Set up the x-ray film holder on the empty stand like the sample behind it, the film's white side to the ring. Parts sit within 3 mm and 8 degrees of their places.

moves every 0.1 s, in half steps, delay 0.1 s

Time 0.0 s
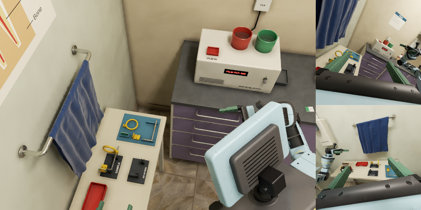C556 R558749397401516498497494600110e650799432 L454773328525506597593471478110e481829246

hold
B502500504
B509500514
B518501528
B527501542
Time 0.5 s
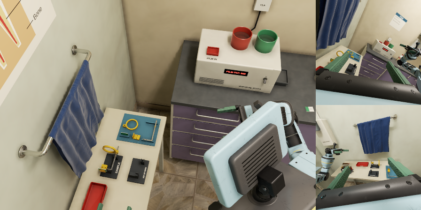C556 R555749397401516495494494600110e647799434 L453773325523506597594471480110e481829245

B535502554
B541503563
B545504569
B547504573
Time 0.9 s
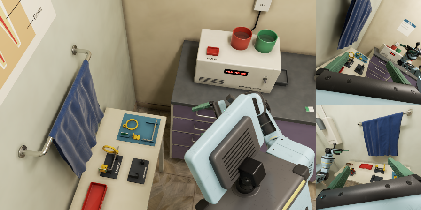C556 R529749400404516479478494597110e617799450 L440773312506506600596471496110e482829238

B547504574
B547504573
B544503568
B539503561
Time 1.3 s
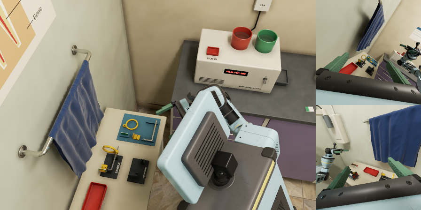C556 R495749397411516458457494590110e570799464 L427773291484506599594471517110e484829229

B533502552
B525501540
B516501527
B507501512
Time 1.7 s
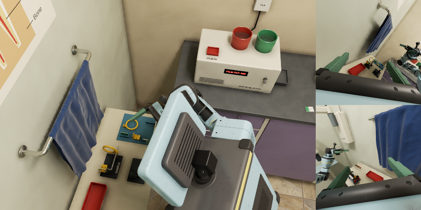C556 R473750390417516446444494583110e535799469 L422773276470506595591471530110e488829222

hold
hold
hold
hold
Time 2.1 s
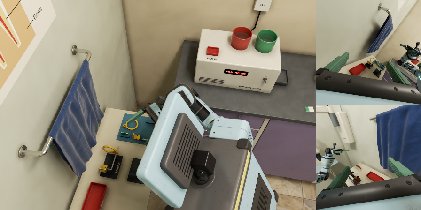C556 R473749389418516445444494582110e531799468 L422773275469506595591471531110e488829221

hold
hold
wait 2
R498506502502500498500
R492514503506498497500
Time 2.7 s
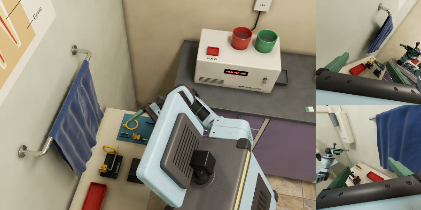C556 R472749389418516445444494582110e531799468 L422773275469506595591471531110e488829221

R485526504513498494500e507494505
R481540507519496491500e513490510
R480552513526494489500e518490513
R477564519528492486500e520490513
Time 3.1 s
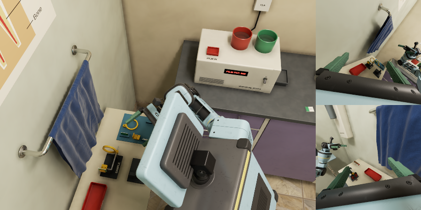C556 R470755390420525445442489581110e532798469 L422773275469506595590471531110e488829221

R474574525530490484500e524486513
R476584529533488480500e526488516
R481592538533486478500e528484514
R486598546533482478500e532484515
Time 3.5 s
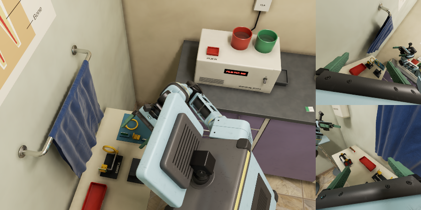C556 R464771395428546448434479572110e537795472 L422773275469506595591471531110e488829221

R492604555530480476500e540484518
R501606563526478475500e540484516
R509604568524476475500e542484516
R516602573519476476500e543484514
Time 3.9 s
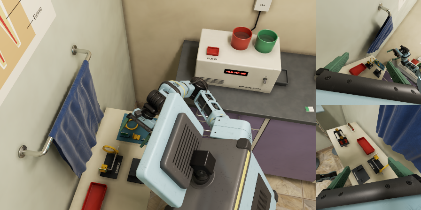C556 R463793407445568451421477557110e545792476 L422773275469506595590471531110e488829221

R524596574513476478500e543486512
R534594577509476479500e541488510
R538586576504478482500e545486510
R543578572500482484500e543490508
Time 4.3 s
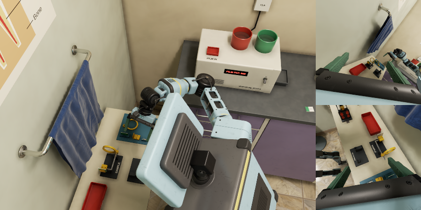C556 R468814423467581451409487539110e555789478 L422773275469506595590471531110e488829221

R545568569496484487500e542492506
R546562563495486491500e540494503
R544554559495488493500e536492503
R544546550495492495500e532492502
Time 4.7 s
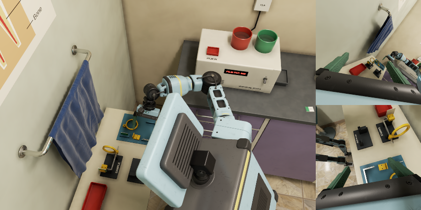C556 R477830438481582446404496528110e564788480 L422773275469506595591471531110e488829221

R538538544494494497500e526496502
R531530537494494497500e520496501
R524522528494496499500e516498500
R518516519e514498500
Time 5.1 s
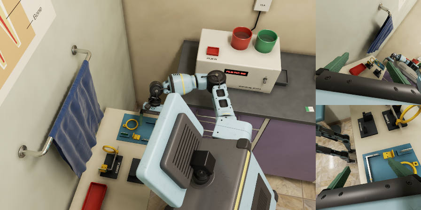C556 R485838447486580441403500522110e570786480 L422773275469506595591471531110e488829221

R511508510
hold
R500502500
hold
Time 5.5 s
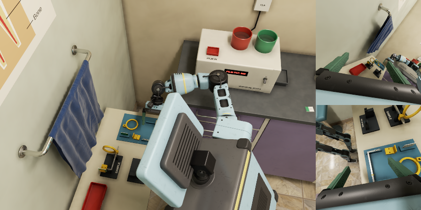C556 R488840450486579440402500522110e572786480 L422773275469506595591471531110e488829221

hold
R500504498500500500460
R499508496500498500460
R499516496500498500460
R497524495500500500460
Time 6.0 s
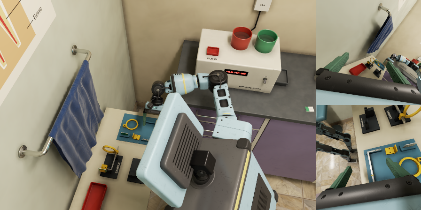C556 R488841450487579440402500521093e571786480 L422773275469506595591471531110e488829221

R497534492500500500460
R497538490500500500466
R496538487
R496536485
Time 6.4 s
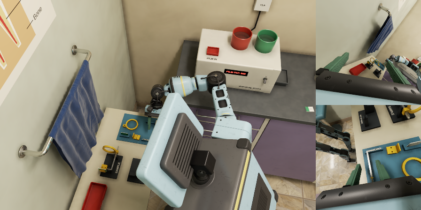C556 R487848448487579440402500521035e570788480 L422773275469506595590471531110e488829221

R496530483
R498522488
R497514492
R499508494
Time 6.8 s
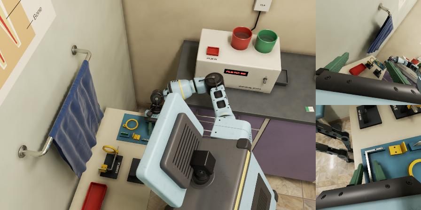C556 R487854445487579440402500521030e568791480 L422773275469506595590471531110e488829221

R499504496
R500502498
hold
hold
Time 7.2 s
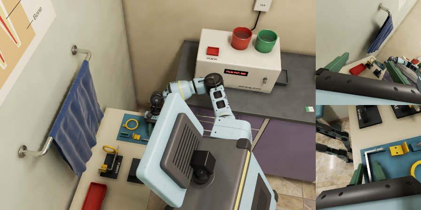C556 R486856444487579440402500521030e568791480 L422773275469506595590471531110e488829221

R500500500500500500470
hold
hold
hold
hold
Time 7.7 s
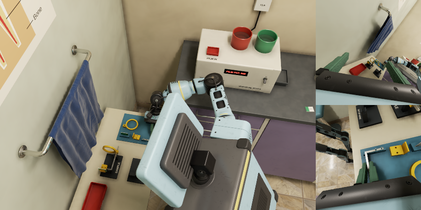C556 R486856444487579440402500521006e568791480 L422773275469506595590471531110e488829221

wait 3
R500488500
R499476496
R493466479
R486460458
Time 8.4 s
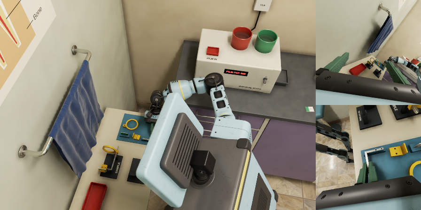C556 R486853444487579440402500521005e568791480 L422773275469506595590471531110e488829221

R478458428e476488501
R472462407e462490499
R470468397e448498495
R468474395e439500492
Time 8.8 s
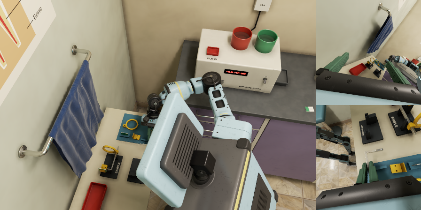C556 R482845430487579440402500521006e563789480 L422773275469506595590471531110e488829221

R466482392e431502488
R466488392e429500486
R469500401e426504480
R473510418500502502500e436506479
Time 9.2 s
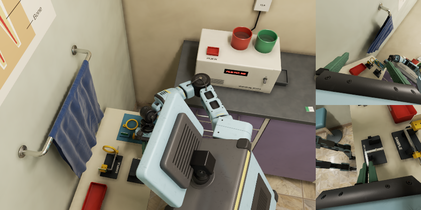C556 R475841406487579440402500521005e548789477 L422773275469506595590471531110e488829221

R484520443
R492522471
R495516489
hold
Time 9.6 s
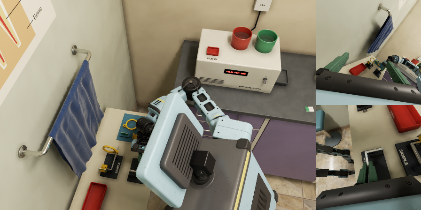C556 R470844394486579440402499522005e538791474 L422773275469506595590471531110e488829221

hold
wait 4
R500502500
R498506502
R498510502
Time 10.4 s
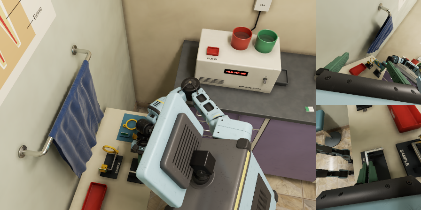C556 R470845393486579440402499522005e538791473 L422773275469506595590471531110e488829221

R498512500
R498512500
R500510500
R500510500
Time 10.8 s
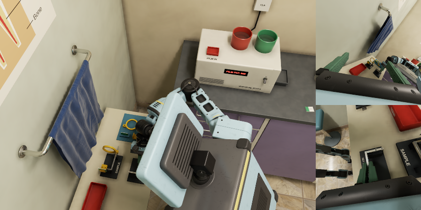C556 R470848393486579440402499522005e538792473 L422773275469506595590471531110e488829221

R500508500
R500508502
hold
R500500500
hold
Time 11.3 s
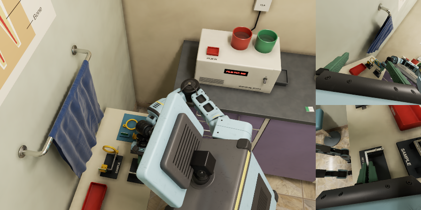C556 R470848393486579440402499522005e538793473 L422773275469506595591471531110e488829221

hold
hold
hold
hold
R502486502500502500500
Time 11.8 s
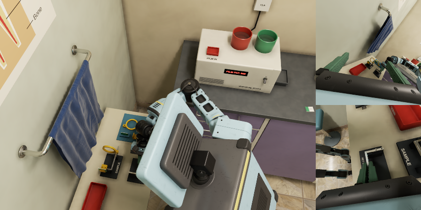C556 R470848393486579440402499522005e537793473 L422773275469506595590471531110e488829221

R502476502
R502480500
hold
hold
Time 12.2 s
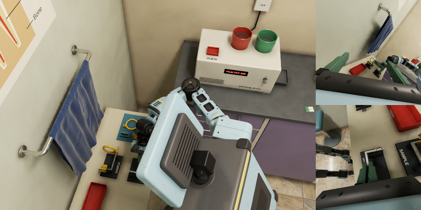C556 R470845393485579440403499523005e538791473 L422773275469506595591471531110e488829221

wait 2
R498502500
R498506498502500500500
R499510496
R498512498
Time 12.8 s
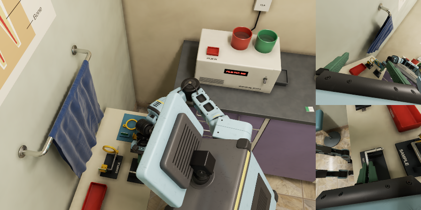C556 R470846393485579441403499523005e538792473 L422773275469506595590471531110e488829221

R500512500
R500510500
R500510500
R500508500
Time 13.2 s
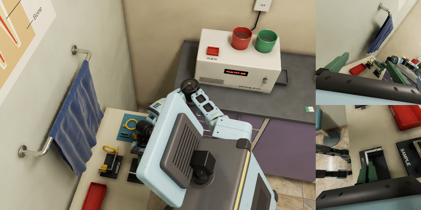C556 R469848393485579441403499523005e537793473 L422773275469506595590471531110e488829221

R500508500
hold
R500500500
hold
hold
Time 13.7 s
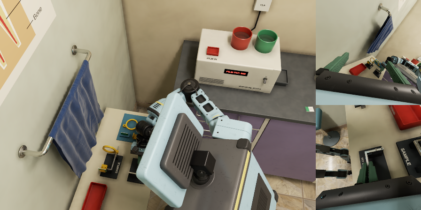C556 R469849393485579441403499523005e537793473 L422773275469506595590471531110e488829221

hold
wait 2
R500500500500500500539
hold
hold
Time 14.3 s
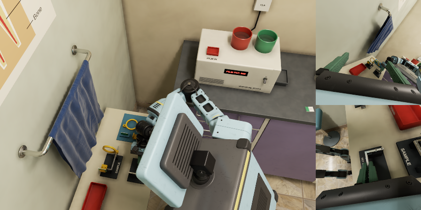C556 R469849393485579441403499523012e537793473 L422773275469506595590471531110e488829221

hold
hold
hold
hold
R502492502
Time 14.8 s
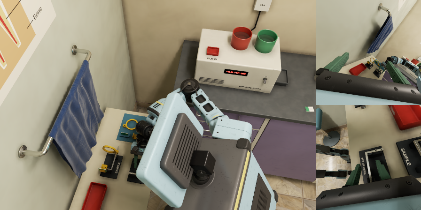C556 R469849393485579441403499523044e537793473 L422773275469506595591471531110e488829221

R501484506
R502474514500506500500
R503466525500516500500
R499468538500530500500
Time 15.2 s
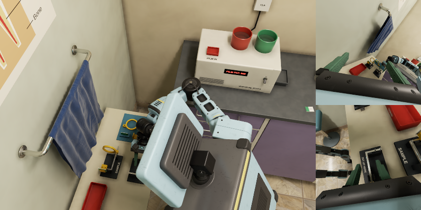C556 R470844395484579441403499526044e539791474 L422773275469506595590471531110e488829221

R495476550500544500500
R496488556500552500500
R496494560500558500500
R494498562500560500500
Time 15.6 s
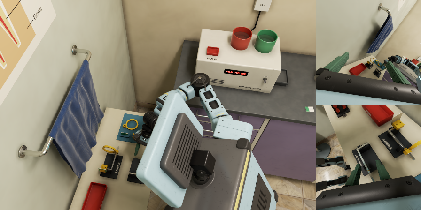C556 R469840406465579450417499556044e549788477 L422773275469506595591471531110e488829221

R494500562500560498500e545488510
R494502562500560498500
R494504562500560500500
R496506562500560500500
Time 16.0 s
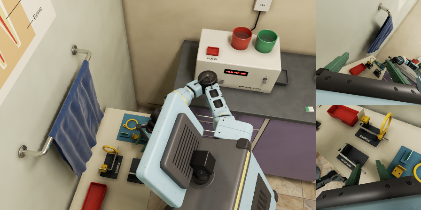C556 R468840420448580470449499586044e559786479 L422773275469506595591471531110e488829221

R495510564498562498500
R493512564498562498500
R492514561500560500500
R490518555502556500500e484508498
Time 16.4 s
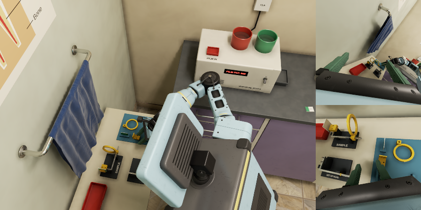C556 R467842433440580495492500600044e563788480 L422773275469506595590471531110e488829221

R488520545500548500500e476506497
R488518529500536500500
R492514517500524500500
R495506505500512500500
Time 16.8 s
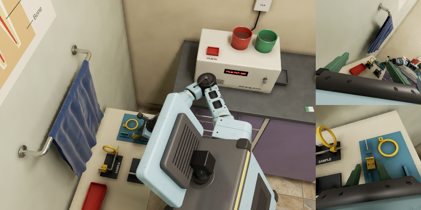C556 R465846441442580514523500597044e559790479 L422773275469506595590471531110e488829221

hold
hold
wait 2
R494516503500500498500
R485530506
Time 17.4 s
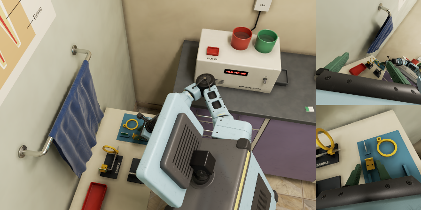C556 R464846442442580516527500596044e557791479 L422773275469506595590471531110e488829221

R479536509500502498500
R479534509500502498500
R483526506500502498500
R490518503
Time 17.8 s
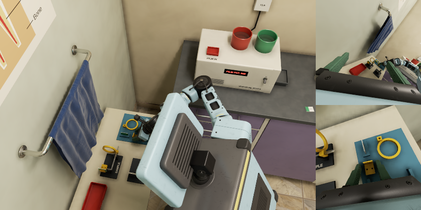C556 R460853444444581517527499596044e554794478 L422773275469506595590471531110e488829221

hold
R498502500
hold
hold
R500500502500500500460
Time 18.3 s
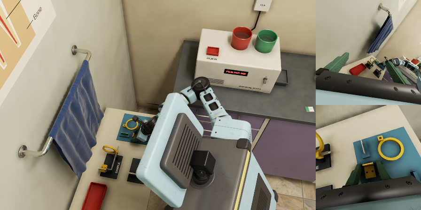C556 R459856444444581517528499596044e552795477 L422773275469506595590471531110e488829221

R500500502500500500460
R500500500500500500460
hold
hold
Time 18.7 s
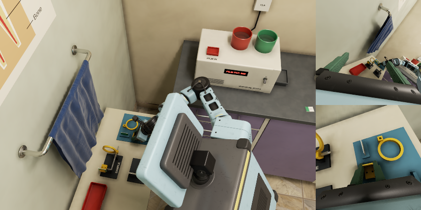C556 R459856444444581517528499596027e552795477 L422773275469506595590471531110e488829221

hold
R500494500
R500486500
R501476496500494500500
R500468488500484500500
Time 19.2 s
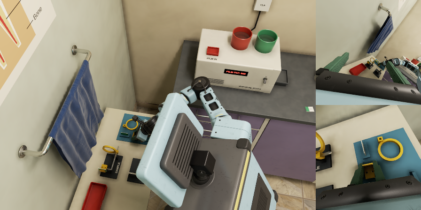C556 R459854444444581517528499596027e552795477 L422773275469506595590471531110e488829221

R496466471500468500500e502476502
R492466453500456500500
R492472442500448500500
R493478434500442500500
